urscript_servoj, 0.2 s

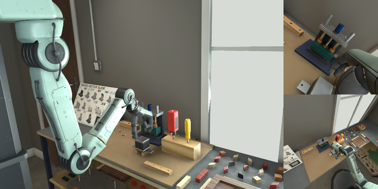R joints -6 2 126 0 -91 -1, 542 72 131, 0 0 -100, 99 12 0, 76, tips 19 9 149, 30 103 150, 8 106 150, -14 48 79. Torso joints 673. Base. Camera -233 -786 641, 66 71 -26, 72 -69 -6
servoj([-0.1099, 0.0333, 2.1980, 0.0065, -1.5863, -0.0091])
rq_move(86)
set_thumb([0.019, 0.009, 0.149])
set_index([0.030, 0.103, 0.150])
set_middle([0.008, 0.106, 0.150])
set_ring([-0.014, 0.048, 0.079])
set_torso([0.673])
set_base([0.000, 0.000, 0.0000])

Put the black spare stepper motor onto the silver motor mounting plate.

servoj([-0.1103, 0.0349, 2.1973, 0.0065, -1.5886, -0.0101])
rq_move(94)
set_thumb([0.019, 0.013, 0.149])
set_index([0.030, 0.102, 0.150])
set_middle([0.008, 0.104, 0.150])
